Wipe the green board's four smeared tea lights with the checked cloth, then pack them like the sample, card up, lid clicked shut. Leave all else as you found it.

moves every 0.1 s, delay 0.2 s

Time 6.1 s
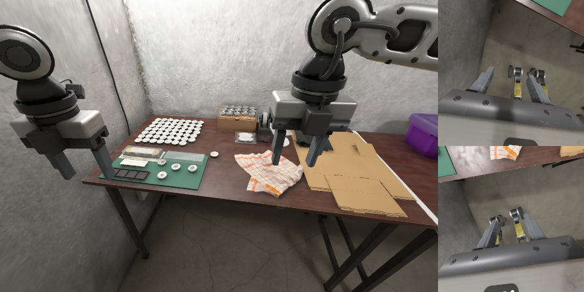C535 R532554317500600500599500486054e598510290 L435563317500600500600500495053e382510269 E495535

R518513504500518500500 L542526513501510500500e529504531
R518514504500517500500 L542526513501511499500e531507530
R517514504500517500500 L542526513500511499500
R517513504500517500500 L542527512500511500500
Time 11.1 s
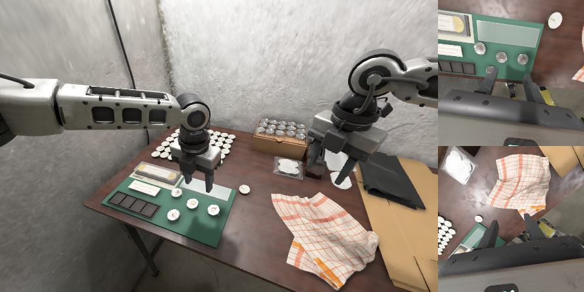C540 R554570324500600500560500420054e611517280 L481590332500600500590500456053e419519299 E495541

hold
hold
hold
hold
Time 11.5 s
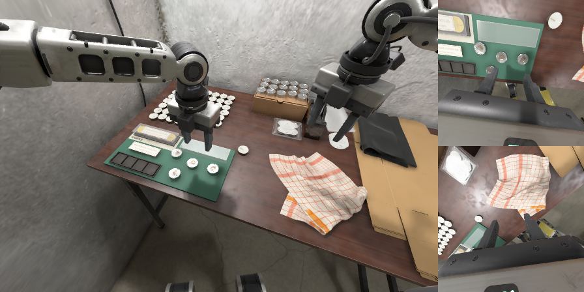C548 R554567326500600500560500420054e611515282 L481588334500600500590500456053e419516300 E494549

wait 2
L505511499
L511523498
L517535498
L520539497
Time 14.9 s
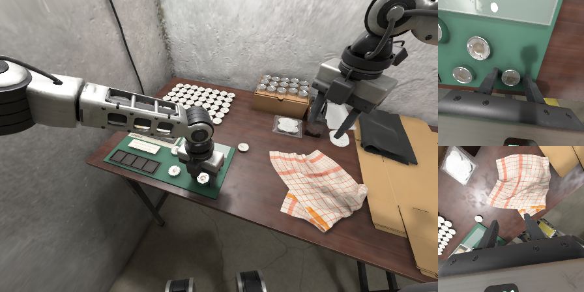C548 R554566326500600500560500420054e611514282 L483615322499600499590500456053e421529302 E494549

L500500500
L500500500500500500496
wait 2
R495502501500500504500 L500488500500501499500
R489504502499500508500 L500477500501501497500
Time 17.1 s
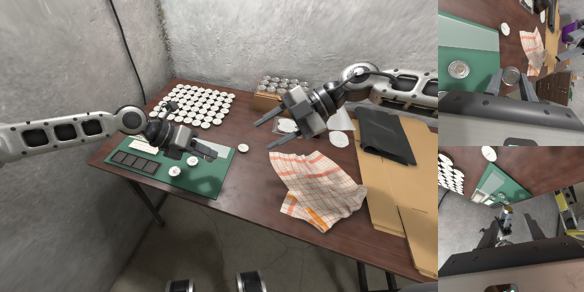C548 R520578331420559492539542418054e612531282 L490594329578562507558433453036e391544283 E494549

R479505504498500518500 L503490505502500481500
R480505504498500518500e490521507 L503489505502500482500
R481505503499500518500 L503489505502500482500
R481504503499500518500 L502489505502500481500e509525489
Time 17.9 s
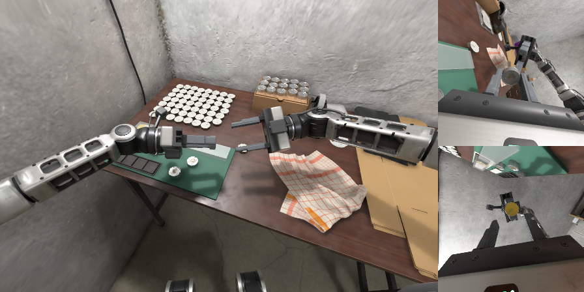C548 R503582334401512490515552416054e603550287 L492585333599512509515415449036e393567271 E494549

R496501501500500505500
L501499500500500499500
R500500500
hold
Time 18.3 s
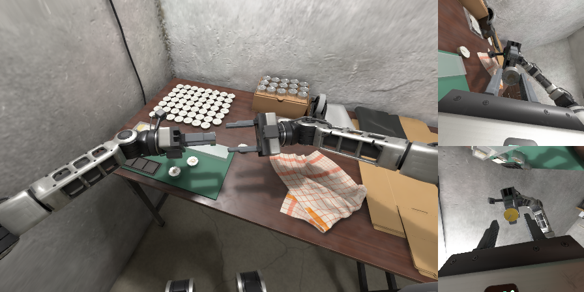C548 R500583335400500491508553415054e598557288 L492583334600500510505415448036e398575269 E494549

R498500500
R493500499
R486500498500499500500
R482500498
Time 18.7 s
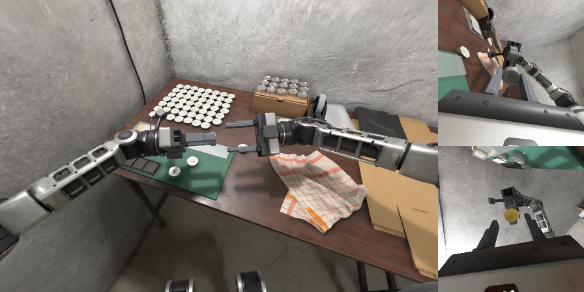C548 R499583335400500491508553415054e598558288 L492583334600500510505415448036e398575269 E494549

R482500499
R487500498
R493500499
R497500499
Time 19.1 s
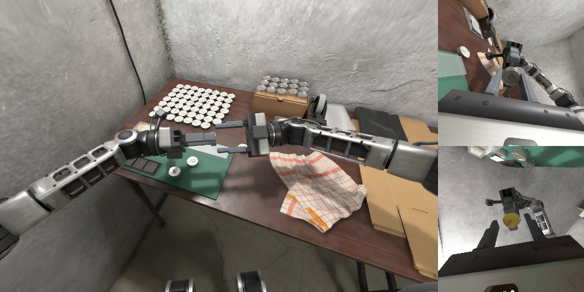C548 R492583334401500490509553415054e595559290 L492583334600500510505415448036e398575269 E494549

hold
hold
R500500500500500500478
hold
hold
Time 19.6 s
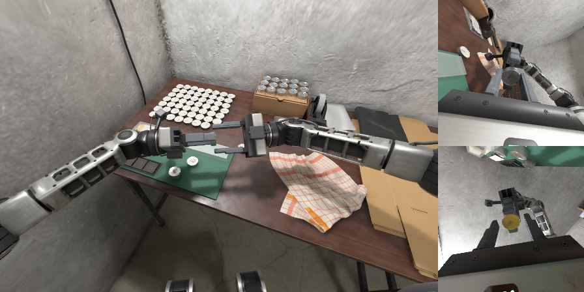C548 R491583333401500490509553415054e594560291 L492583334600500510505415448036e398575269 E494549

hold
L500500500500500500516
R500500500500500500496
hold
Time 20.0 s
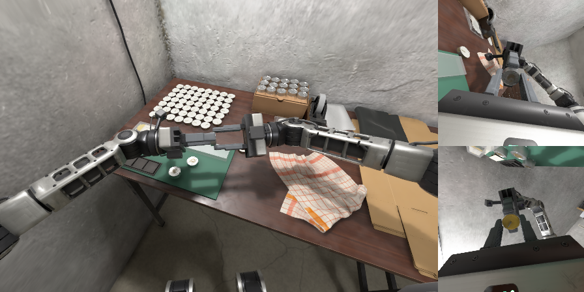C548 R491583334401500490509553415036e594560291 L492583334600500510505415448036e398575269 E494549

hold
R502500501 L498500500
R512500502 L488500499e496502493
R524501502500500499500 L478501498500500502500e492502489
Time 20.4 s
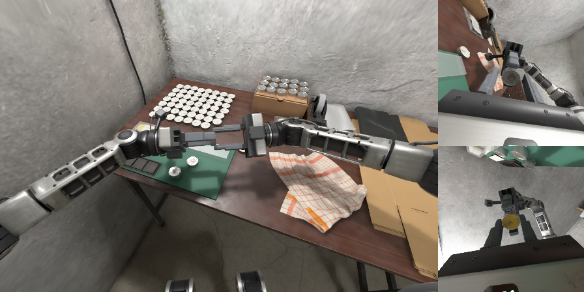C548 R491583334401500490509553415036e594560291 L492583334600500510505415448052e398575268 E494549

R533504500500500493500 L478505498499500508500
R537508498501500488500 L485509500499500514500
R535510496502500484500 L491511502499500517500
R530512494502500482500 L496512502498500518500
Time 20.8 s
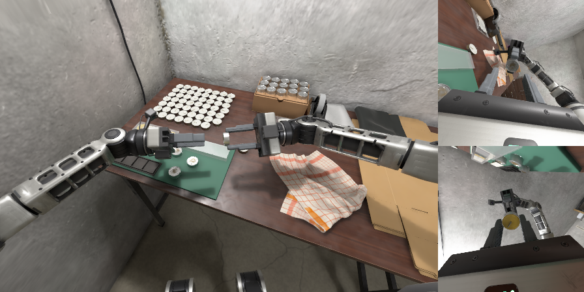C548 R502584334401507490512552415036e599557288 L484584333599508510512415449052e395574266 E494549

R527512494502500481500e516474493 L497512502498500519500
R528513494502500481500e514475493 L498511502498500519500
R529512494502500481500 L497511503498500518500
R528512494501500482500 L497511502498500518500
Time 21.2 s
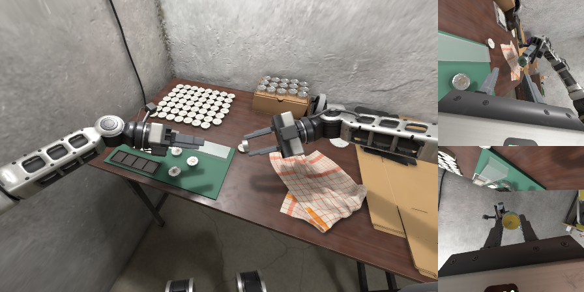C548 R516590331407536491527549417036e609544283 L482590334592538509537421451052e389563271 E494549

R528512494501500482500 L496511502498500519500
R529512494502499481500 L496511502498500519500e503477517
R529512494502499481500 L496511502498500518500e505478517
R529512494502500481500 L496511502499500518500
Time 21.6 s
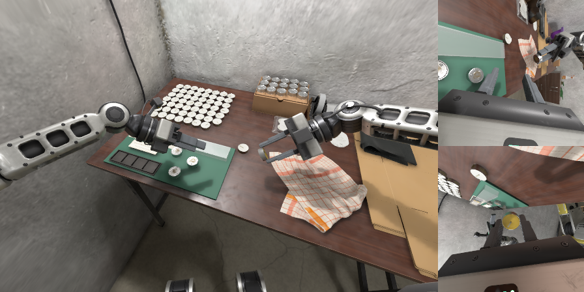C548 R529595329420560492539542418036e613537279 L481595335579561508557433453052e389554278 E494549

R529511494502500481500 L496511502498500519500
R530510494502500481500 L496509502498500519500
R530511494501500481500 L495509502498500519500
R531511494501500482500 L494509502498500518500
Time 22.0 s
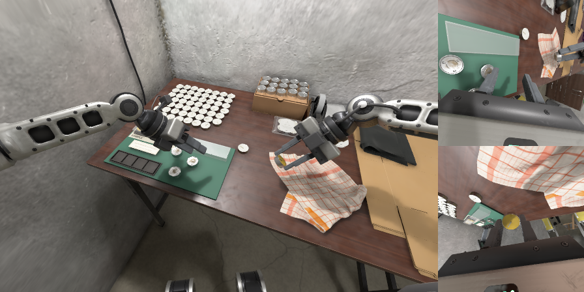C548 R541600326440580494550532420036e616532275 L479599336559581506574449455052e393547285 E494549

R531510494502500482500 L495509502498500518500
R531510494502500481500 L495509502499500519500
R530509494502500481500 L495509502499500519500
R531509495502500481500 L494508502498500518500
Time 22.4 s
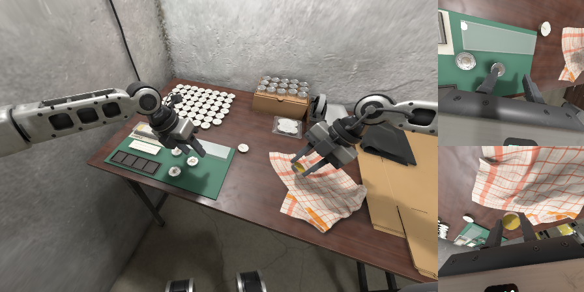C548 R554604324464593497557519420036e617530272 L477603337535594504585470456052e401542292 E494549

R531509495502500481500 L494508502498500518500
R530510494501500482500e500496500 L494507502498500517500e524490513
R524515495501500485500 L496505501499500514500
R517521497501500490500 L497503501499500510500
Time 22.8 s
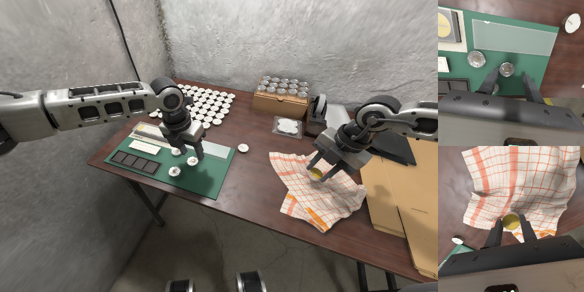C548 R566608321487599499560507420036e618530271 L475606338512599501589490457052e408539296 E494549

R508521498500500495500
R503515500500500498500
R500507500
hold
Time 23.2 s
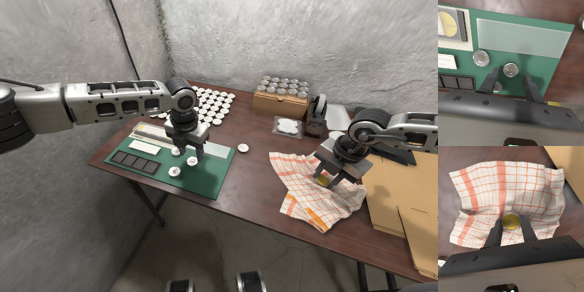C548 R572616320500600500560500420036e617530272 L473608338500600500590500457052e414537299 E494549

hold
hold
hold
R512502495 L500507500
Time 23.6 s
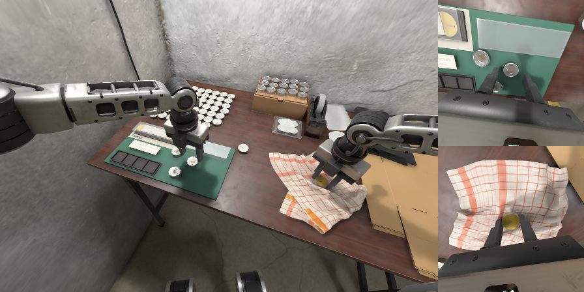C548 R572616321500600500560500420036e617531273 L473608338501600500590500457052e414537299 E494549

R522502492 L500515500500501501500
R518502493 L501518499
R505502497 L501517499
R489502503 L500513500
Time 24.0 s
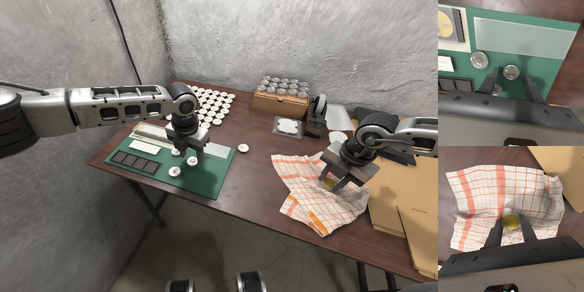C548 R578616319500600500560500420036e619530268 L473612338500600500590500456052e416540299 E494549

R478502507 L500509500
R472502510
R472502509
R482502506
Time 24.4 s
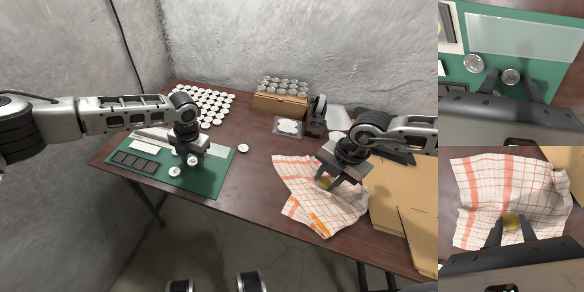C548 R571616321501600500560500420036e616531274 L473616338500600500590500456052e416542299 E494549

R495502501
R510502496
R522502491
R529502489
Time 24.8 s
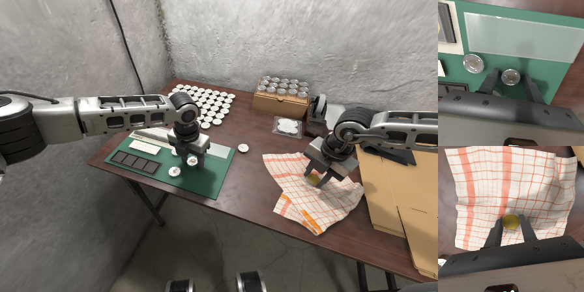C548 R568616322500600500560500420036e615532277 L474616338500600500590500456052e416542299 E494549

R528502489
R518502493
R505502497 L500500501500500500482
R489502503
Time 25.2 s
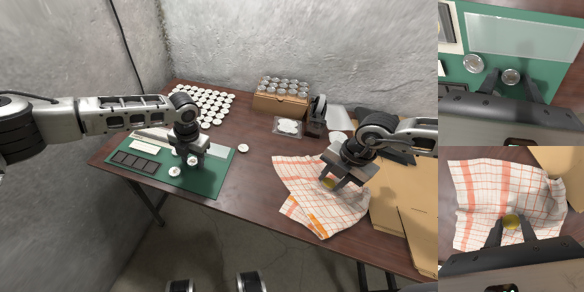C548 R578616319500600500560500420036e619531268 L473616338500600500590500456052e416542299 E494549

R479502506
R483502505 L500500500500500500496
hold
hold
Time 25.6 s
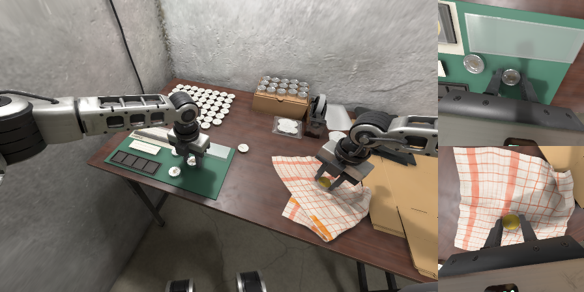C548 R573616320501600500560500420036e618531271 L473616338500600500590500456036e416542299 E494549

hold
R500500500 L500499500
R499489500 L499490499
R494479500e502492498 L495481498
R477476500e496493509 L482477493
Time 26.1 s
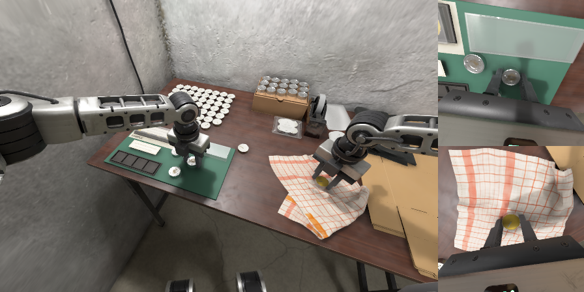C548 R572616320500600500560499420036e617531272 L473616338500600500590500456035e416541299 E494549

R461480500e489496522 L469480487
R450488500e482498533 L460486483e460487482
R446495500e475500538 L457492480e459489478
R444498500e471502538 L455495480e459491474
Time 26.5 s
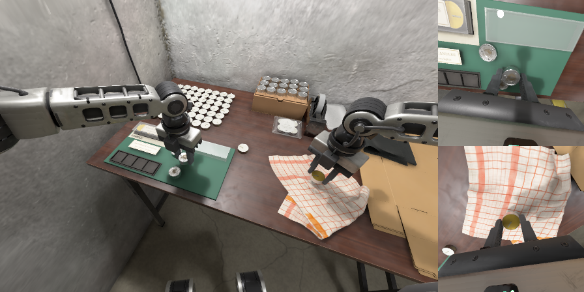C548 R563608320500600500560500420036e615529276 L466607335500600501590500456035e407537296 E494549

R444499500e467504538 L455495480
R444499500e463502537 L455495480499499500500
R445499500 L455496480
R445499500 L456496481
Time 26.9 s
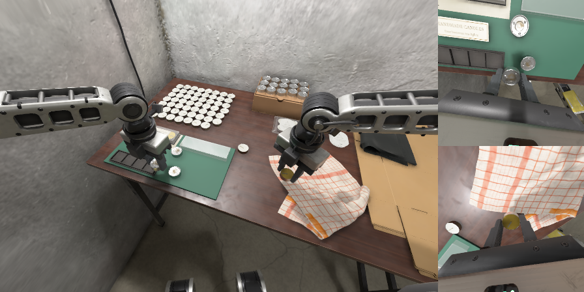C548 R537606320500600500560499420036e599530297 L445604325500600501590500456035e387532282 E494549

R444499500 L459495483
R444499500 L468496486
R445499500 L478498490
R445499500 L488499495
